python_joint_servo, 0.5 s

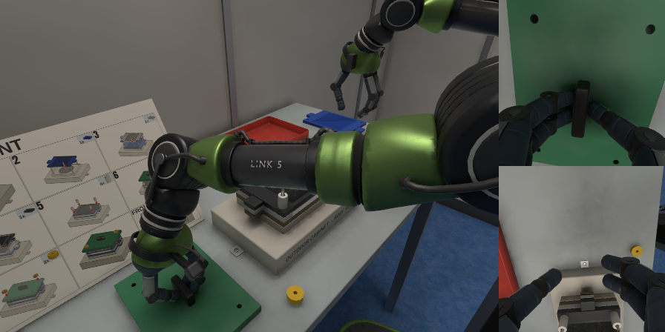R joints -2 -34 133 -16 -63 -155, 313 -239 200, 0 0 -100, -94 35 0, 43, tips 0 -31 145, 12 29 146, -12 30 147. L joints 1 3 77 -35 -69 -101, 482 274 34, -3 -9 -100, 34 93 -9, 11, tips 0 14 145, 12 -15 147, -12 -15 147. Torso joints 845. Base. Camera 223 491 467, 40 -75 -53, -89 -45 -4
right.servo_j([-0.040, -0.593, 2.327, -0.284, -1.092, -2.697])
right.gripper.move(0.043)
right.move_thumb(0.000, -0.031, 0.145)
right.move_index(0.012, 0.029, 0.146)
right.move_middle(-0.012, 0.030, 0.147)
left.servo_j([0.016, 0.047, 1.336, -0.605, -1.207, -1.769])
left.gripper.move(0.011)
left.move_thumb(0.000, 0.014, 0.145)
left.move_index(0.012, -0.015, 0.147)
left.move_middle(-0.012, -0.015, 0.147)
torso.move(0.845)
base.move(0.000, 0.000, 0.000)

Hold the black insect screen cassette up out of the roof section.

right.move_index(0.012, 0.030, 0.146)
right.move_middle(-0.012, 0.031, 0.146)
left.servo_j([0.016, 0.008, 1.597, -0.572, -1.393, -1.897])
left.gripper.move(0.066)
left.move_thumb(0.000, 0.045, 0.146)
left.move_index(0.012, -0.043, 0.147)
left.move_middle(-0.012, -0.044, 0.147)
